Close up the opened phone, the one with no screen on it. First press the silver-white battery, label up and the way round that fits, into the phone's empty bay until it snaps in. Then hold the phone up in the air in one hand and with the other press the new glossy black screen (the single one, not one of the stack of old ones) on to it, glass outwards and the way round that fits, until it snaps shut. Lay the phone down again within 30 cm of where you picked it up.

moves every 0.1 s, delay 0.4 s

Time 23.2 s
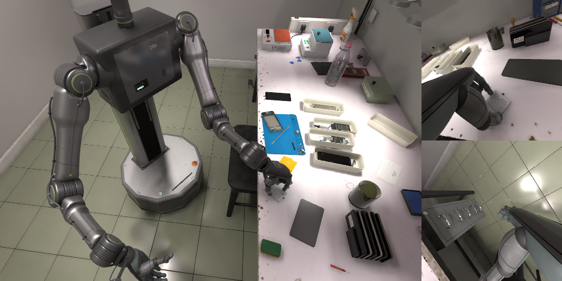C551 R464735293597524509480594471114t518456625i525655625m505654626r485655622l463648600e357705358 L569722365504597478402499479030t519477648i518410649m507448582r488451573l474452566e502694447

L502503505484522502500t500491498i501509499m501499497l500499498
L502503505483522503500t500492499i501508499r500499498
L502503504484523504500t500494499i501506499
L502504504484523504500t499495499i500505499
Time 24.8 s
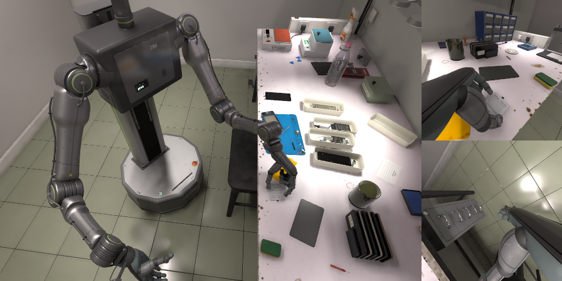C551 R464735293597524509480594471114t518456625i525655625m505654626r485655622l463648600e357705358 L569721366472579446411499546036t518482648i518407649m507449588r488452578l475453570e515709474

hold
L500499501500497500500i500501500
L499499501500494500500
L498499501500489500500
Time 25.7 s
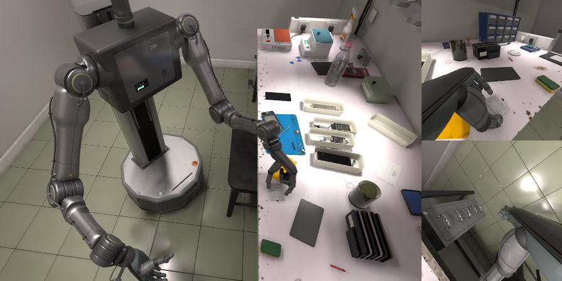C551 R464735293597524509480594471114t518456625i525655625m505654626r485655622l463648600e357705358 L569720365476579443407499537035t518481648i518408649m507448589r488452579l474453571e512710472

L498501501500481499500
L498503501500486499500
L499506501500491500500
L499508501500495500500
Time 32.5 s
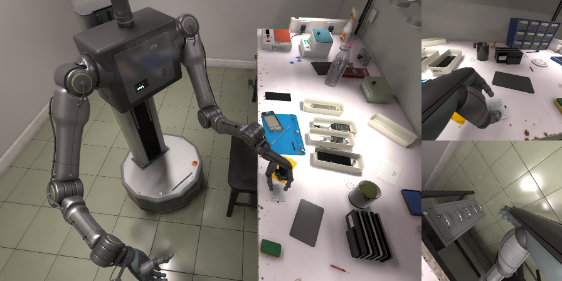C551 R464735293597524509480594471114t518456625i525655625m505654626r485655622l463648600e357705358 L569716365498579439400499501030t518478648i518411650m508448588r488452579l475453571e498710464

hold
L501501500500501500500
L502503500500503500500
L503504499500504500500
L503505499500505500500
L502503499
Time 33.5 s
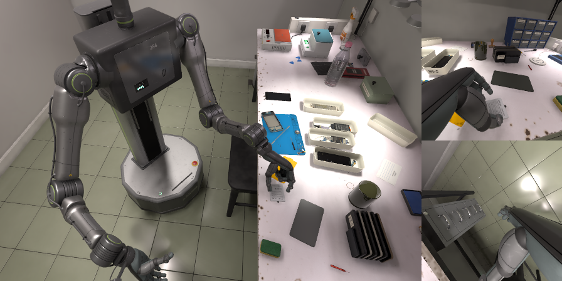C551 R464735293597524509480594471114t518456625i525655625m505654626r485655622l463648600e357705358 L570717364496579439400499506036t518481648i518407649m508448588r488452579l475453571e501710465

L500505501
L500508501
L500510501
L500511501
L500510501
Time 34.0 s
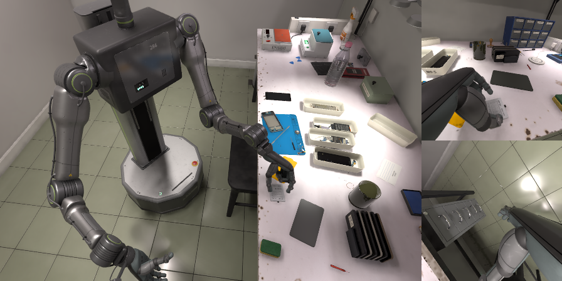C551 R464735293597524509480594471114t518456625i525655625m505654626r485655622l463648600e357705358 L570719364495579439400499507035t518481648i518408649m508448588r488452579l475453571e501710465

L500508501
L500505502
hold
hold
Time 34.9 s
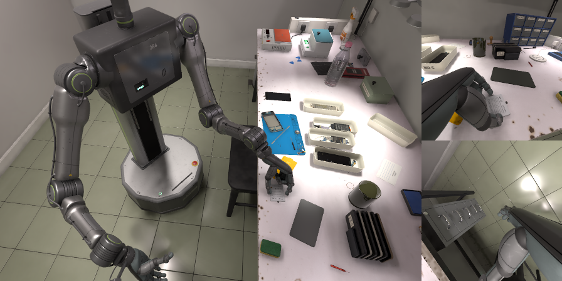C551 R464735293597524509480594471114t518456625i525655625m505654626r485655622l463648600e357705358 L570723364495579439400499507034t519480648i518408650m508448588r488452579l475453571e500711466

Lt499495500i500502500
Lt499494499
Lt499493499
hold
L500502501
Lt499496500
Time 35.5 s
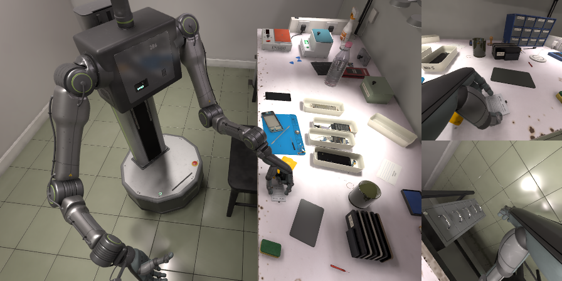C551 R464735293597524509480594471114t518456625i525655625m505654626r485655622l463648600e357705358 L570722364495579439400499507027t519475648i518411650m508448588r488452579l475453571e500711466

Lt499496499i500507499r500500499
Lt500489497i502515497m500500497r500500497l500500498
Lt500481495i502522495m500500496r500500496l501500497
Lt500480495i502520495
Lm500500496r500500497l501499497
Lm500500496r500500497l501499497
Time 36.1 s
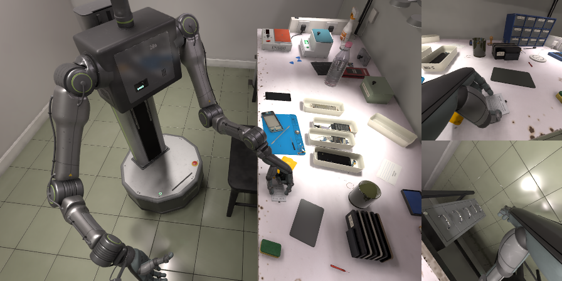C551 R464735293597524509480594471114t518456625i525655625m505654626r485655622l463648600e357705358 L570723364495579439400499507024t519472648i518412650m508448588r488452578l475453571e500711466

Lm500500496r500500497
Lm500500496r500499497l500500497
Lm500500496r500499497
Lr500499497l500500497
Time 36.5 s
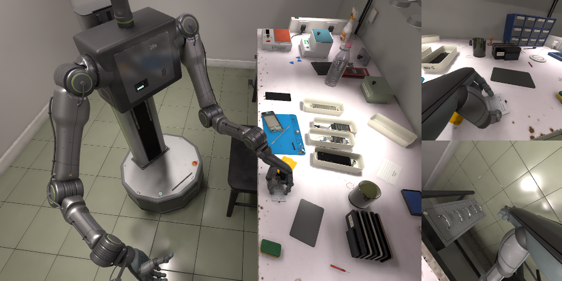C551 R464735293597524509480594471114t518456625i525655625m505654626r485655622l463648600e357705358 L570722364495579439400499507022t519472648i518415649m508448582r488452573l475452566e500711466

Lm500499497r500499497l500499497
L500501501
L500500501
L500497501m500499499r499498499l500499499
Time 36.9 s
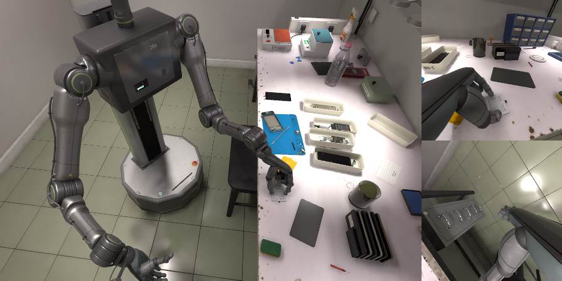C551 R464735293597524509480594471114t518456625i525655625m505654626r485655622l463648600e357705358 L570722364495579439400499507022t519472648i518415649m508448577r488451570l475452563e500711466

L500494502
L500491502
L500488501t501486497i501513497m500500499r500499499
L499489501t501491498i501508498
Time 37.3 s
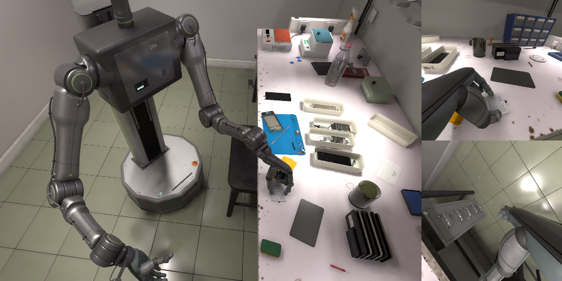C551 R464735293597524509480594471114t518456625i525655625m505654626r485655622l463648600e357705358 L570722364495579439400499507023t519472648i518415649m508447575r488450568l474451561e500711466

hold
hold
Lt501490498i501509499
Lt501488497i501511498
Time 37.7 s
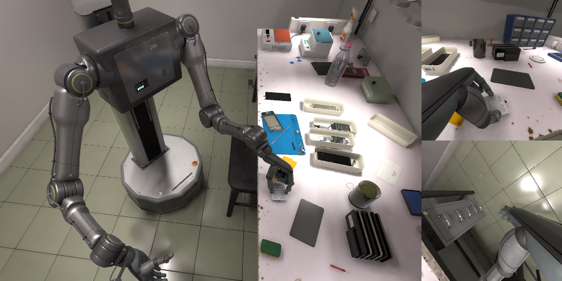C551 R464735293597524509480594471114t518456625i525655625m505654626r485655622l463648600e357705358 L570720364495579439400499507023t518472648i518415649m508446574r488449567l474451560e500710465

Lt501486497i501513498
Lt501489498i501511498
R500497502 L500497501t501492498i501508498
R500492502e503493500 L500492501e502492499
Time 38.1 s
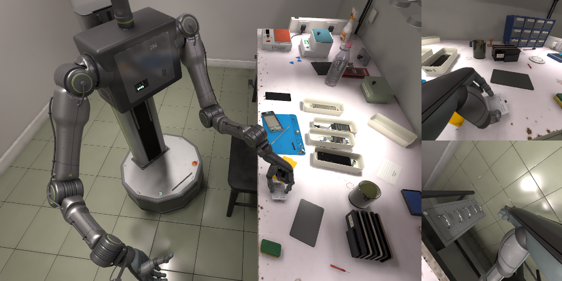C551 R464735293597524509480594471114t518456625i525655625m505654626r485655622l463648600e357705358 L570719364495579439400499507023t518471648i518414649m508446574r488449567l474451560e500710465

R500484501e503485500 L500483501e501484499
R500474501e503476499 L500474502t501491498i501509498e502476499
R500466501e502471498 L500466502t501488498i501511498e503471498
R500464501e502470497 L500465502t501486497i501513497e503469498
R500466501e502470498 L500466501t501485497i501514497e502469498
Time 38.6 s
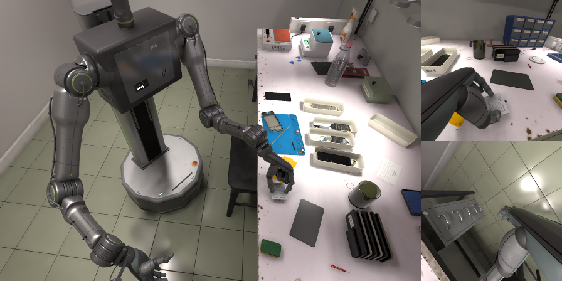C551 R464734293597524509480594471114t518456625i525655625m505654626r485655622l463648600e357704358 L570718364495579439400499507023t518472648i518414649m508446574r488449567l474451560e501708465

R500469501e503471499 L500470501t501484497i501516497e502470499
R500469501e502471499 L500470501t501482496i502518497e501470499
R500471501e503472500 L500471502t501481495i502519496e501470500
R499470501e503471500 L500470502t501484496i502515496e501470500
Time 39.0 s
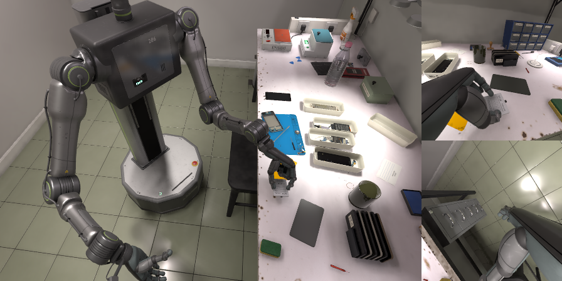C551 R464724293597524509480594471114t518456625i525655625m505654626r485655622l463648600e357695357 L570709364495579439400499507023t518472648i518414649m508446574r488449567l474451560e501700465

R499470501e503471500 L500470502t501491498i501509498e501470500
R499471502e503471500 L500471501t501492498i501508498e501470500
R500476502e504473502 L500476501e500471501
R500484502 L500484501
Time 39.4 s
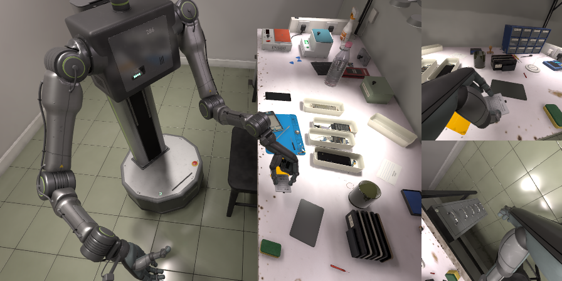C551 R464715293597524509480594471114t518456625i525655625m505654626r485655622l463648600e357686357 L570700364495579439400499507023t518471648i518415649m508446574r488449567l474451560e501691465

Lt500491498i501509498
R500496501 Lt500488498i501511498
Lt501486497i502513497
Lt501484497i502515497
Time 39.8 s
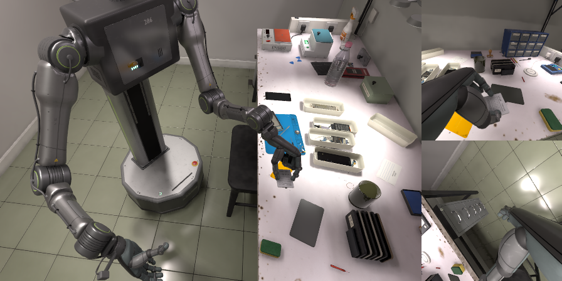C551 R464707293597524509480594471114t518456625i525655625m505654626r485655622l463648600e357677358 L570691364495579439400499507023t518472648i518415649m508446574r488449567l474451560e501682465

hold
hold
R508499508503498498500 L500499508t501488497i501512497
R517499515506497495500 L500500515499499500500t501492498i501508498
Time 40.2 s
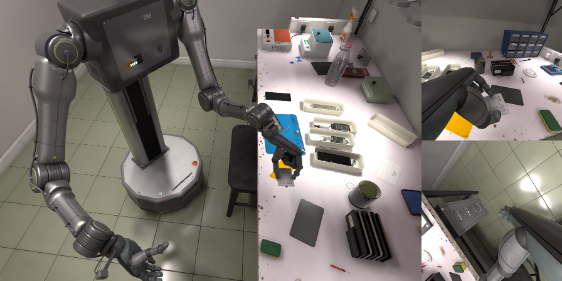C551 R464706293597524509480594471114t518456625i525655625m505654626r485655622l463648600e357677358 L570691364495579439400499507023t518472648i518415649m508446574r488449567l474451560e501681465

R531499525511494491500 L502502528499498500500
R541497533514492488500 L503503540499497500500
R548494538516490486500 L503505554500496500500t501489498i501510499
R551491541517489484500 L503506563500496500500t501487497i501512498
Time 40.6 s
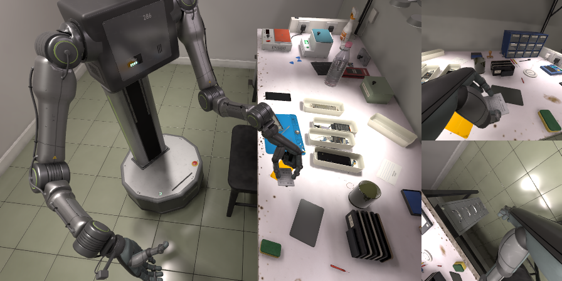C551 R466706295597522511482595473114t518456625i525655625m505654626r485655622l463648600e358677358 L570691365495579439400499507023t518472648i518415649m508446574r488449567l474451560e500682466

R551487541517489483500 L504508569500496500500t501485496i501515497
R550483541517490483500 L504509571500496500500t501484496i501517496
R548480540517490482500 L504510572500495500500t502482495i502519495
R547477539517490482500 L504511572500495500500t501480495i502520495
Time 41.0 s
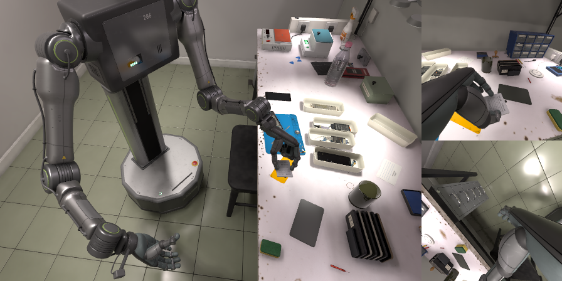C551 R480705306597506522497599488114t518456625i525655625m505654626r485655622l463648600e368680360 L571692379498579438400499503023t518471648i519414649m508446574r488449567l474451560e498688475

R545474538516490481500 L504512572500495501500
R544471537516491481500 L504513572500496501500
R542469537515491481500 L504513572500496500500
R541467536515491481500 L504514571500496500500
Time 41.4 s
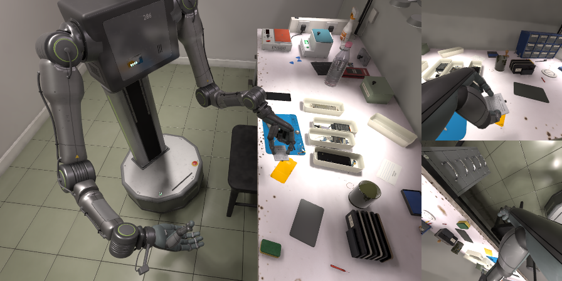C551 R495699318593482531516598507114t518456625i525655625m505654626r485655622l463648600e380683362 L573695401501579438400500497023t518471648i518415649m508446574r488449567l474451560e496695491

R539465534515492480500 L504514571500496500500
R537464532516493480500 L504515570500495500500
R535463530516493480500 L504516570500495500500
R533462529516494480500 L503517570500495500500
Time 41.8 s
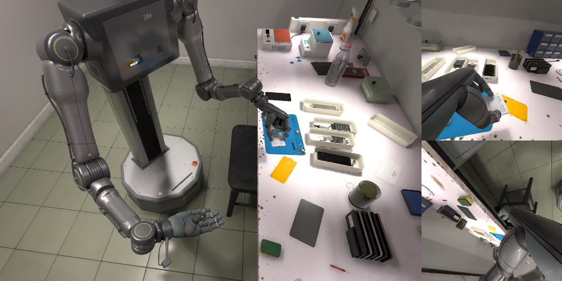C551 R508689329584458535534590526114t518456625i525655625m505654626r485655622l463648600e392684365 L574700423504578438400499493023t518471648i518415649m508446574r488449567l474451560e495700512

R531461527516495479500 L503517570500495500500
R529461525516495479500 L503518570500496500500t501486497i502513497
R527461523516496479500 L503519569500496500500t501492498i501508498
R526461522516496480500 L503519568500496500500
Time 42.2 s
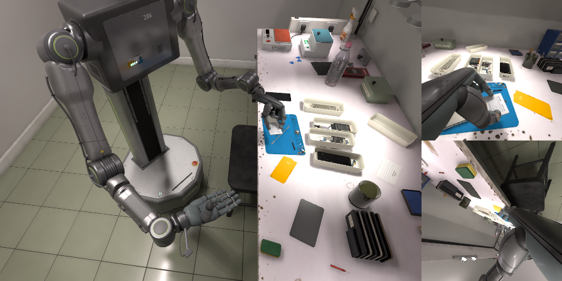C551 R519677339570436532549575543114t518456625i525655625m505654626r485655622l463648600e404684369 L576705444507578438401499487023t518471648i518415649m508446574r488449567l474451560e495700535

R525462520517497480500 L503518563500496500500i501508499
R523462519517498480500 L502516556500496500500t501490498i501509498
R522464517518499480500 L502512543t501488498i501511498
R520465515518500481500 L501509531500497500500t501486497i501514497
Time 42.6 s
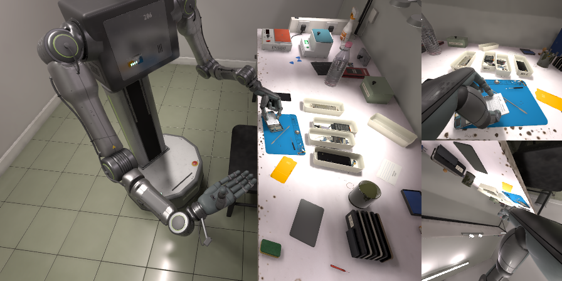C551 R527664346552417522562554557114t518456625i525655625m505654626r485655622l463648600e416683374 L577711466510578439401499483023t518472648i518415649m508446574r488449567l474451560e494695559

R517471512516500484500 L500505518t501484497i502515497
R513477509513500487500 Lt502482496i503517496
R507486506 Lt502480495i503519495
Lt501487497i501513497
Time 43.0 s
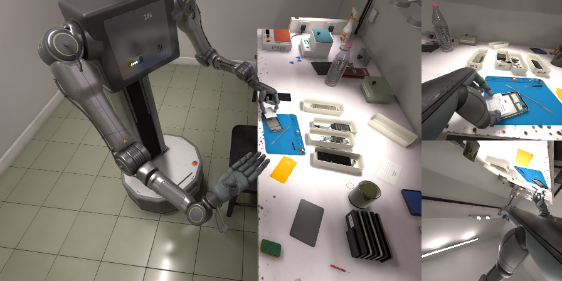C551 R534651351530405504570525567114t518456625i525655625m505654626r485655622l463648600e427681380 L578716482512578439402499479023t518472648i518415649m508446574r488449567l474451560e492688575

Lt501492498i500508498
hold
Li501508499
Lt501489498i501510499
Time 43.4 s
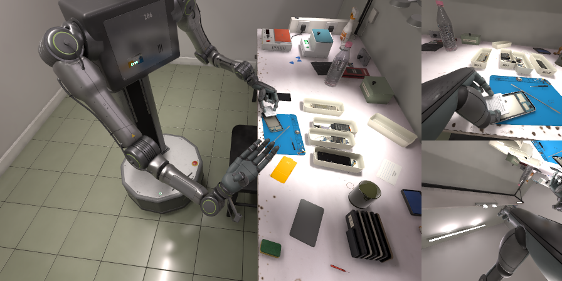C551 R537646352522403495572513569114t518456625i525655625m505654626r485655622l463648600e434679384 L579716483513578439402499478023t518471648i518415649m508446574r488449567l474451560e492687577

Lt501487498i501512498
L499498500t501486497i502515497
R497499499 Lt501492498i501509498
L498498499
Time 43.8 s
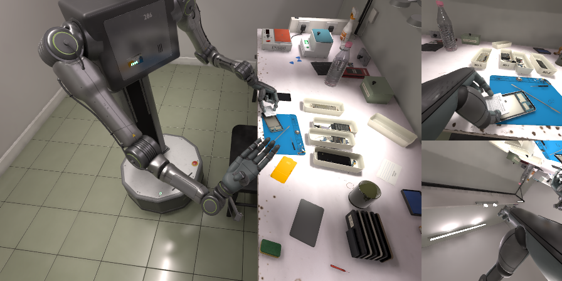C551 R537646353522403495572513569114t518456625i525655625m505654626r485655622l463648600e434679384 L579716483513578439402499478023t518471648i518414649m508446574r488449567l474451560e492687577

hold
R497498499
Lt501490498
Lt501488498i501511498
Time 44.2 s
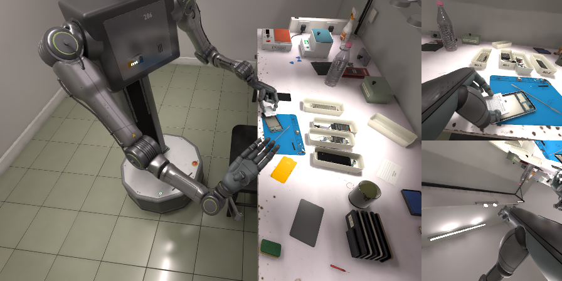C551 R537646352522403495572513569114t518456625i525655625m505654626r485655622l463648600e434679384 L579716483513578439402499478023t518472648i518415649m508446574r488449567l474451560e492687577

R498499500 Lt501486497i502513497
Lt501484497i502515497
L499499498t501491498i501508498l500499500
L500499494
L502500486500501500500
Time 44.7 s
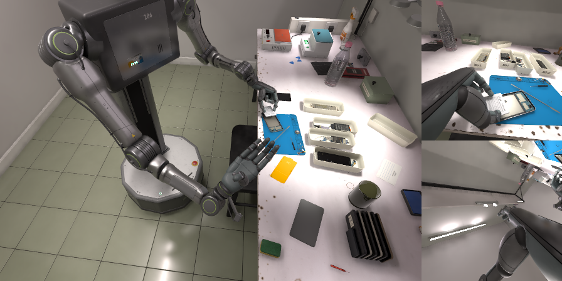C551 R536646352522403495572513569114t518456625i525655625m505654626r485655622l463648600e433679384 L578716483513578439402499478023t518472648i518415649m508446574r488449567l474451560e491687577

L504502478i500509498l501500500
L506503471t501488498i501511498
L506504469500501500500t501486497i501513497
L505505472t501484496i502515497
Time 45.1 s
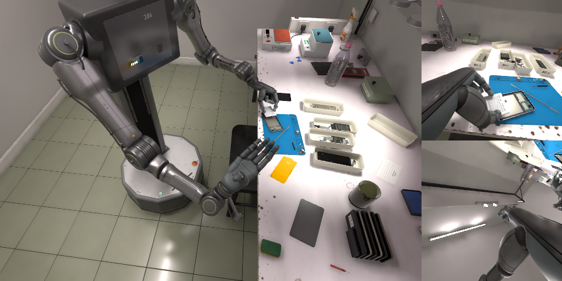C551 R536646352522403495572513569114t518456625i525655625m505654626r485655622l463648600e433679384 L579717481512578439402499479023t518472648i518414649m508446574r488449566l473450560e492688575

L503506479t501482495i502517496
L502506486t501480495i502519496
L500506492
L500506496
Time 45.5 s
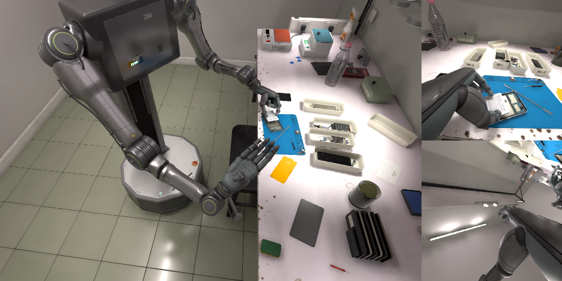C551 R536646352522403495572513569114t518456625i525655625m505654626r485655622l463648600e433679384 L581718473512578439402499480023t518471648i518415649m508446574r488449567l474450560e493693565

L499507498t501483496i502517496
L499508500t501489498i502511498
L498509501t501492498i501508498
L498512501t501490498i501510498
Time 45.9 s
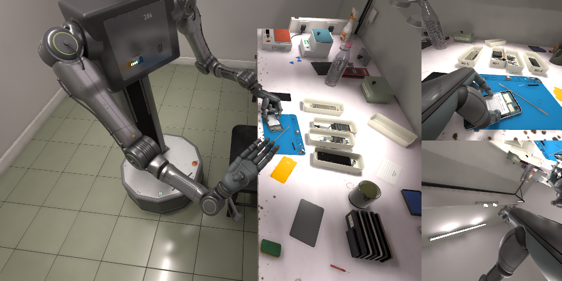C551 R536646352522403495572513569114t518456625i525655625m505654626r485655622l463648600e433679384 L581721469512578439402499480023t518471648i518414649m508446574r488449567l474450560e492695560

L499513501t500488497i501513497
L499513501501500501500t500486497i501515497
Lt500484496i501517496
Lt500481496i501519496
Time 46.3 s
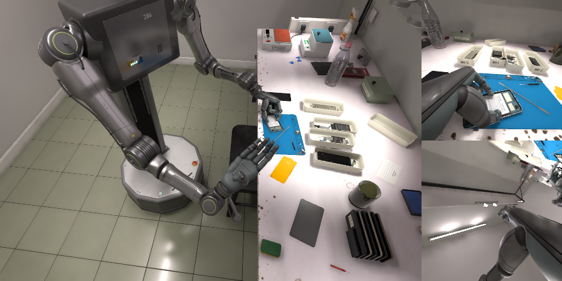C551 R536646352522403495572513569114t518456625i525655625m505654626r485655622l463648600e433679384 L581722469512578439402500480023t519471648i519414649m508446574r488449567l474450560e491695560

Lt499480495
hold
hold
L499509500
L499506500
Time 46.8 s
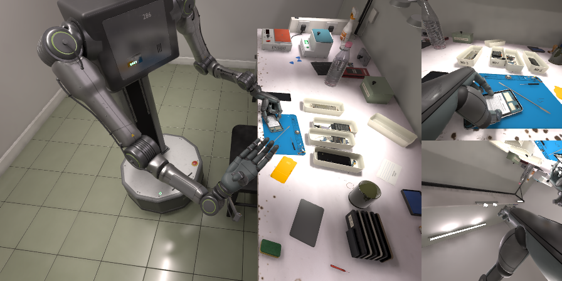C551 R536646352522403495572512569114t518456625i525655625m505654626r485655622l463648600e434679383 L581722469513578438402501481023t521471648i520415649m508446574r488449567l474450560e491695560

L499501499
L499496499
L499493499
L499490499
L499489499
L498490500t501487497i501514497
Lt501492498i501508498
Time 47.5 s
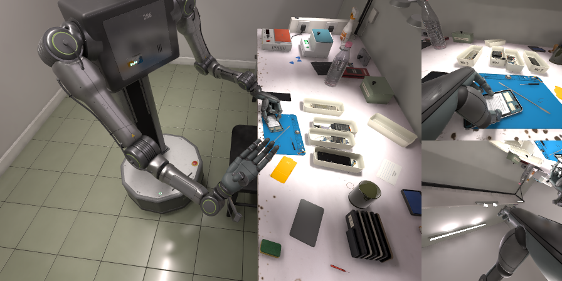C551 R536646352522403495572513569114t518456625i525655625m505654626r485655622l463648600e434679383 L581722469512578439402500480023t519471648i519415649m508446574r488449567l474450560e492695560

hold
hold
L499498500t501491498i501510498
Lt501489498i501512498
